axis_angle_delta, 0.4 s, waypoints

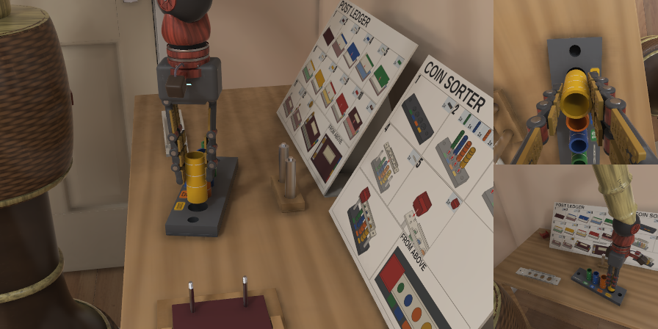R 308 -489 853, 0 0 -100, -85 53 0, 31. Base. Camera -9 -1383 1302, 38 82 -43, 90 -43 -3

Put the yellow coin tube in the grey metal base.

position: 0.0 0.1 -1.6; rotation: -0.99 0.14 0.01 0.1; gripper: 2.2
base: 0.0 0.0 0.0
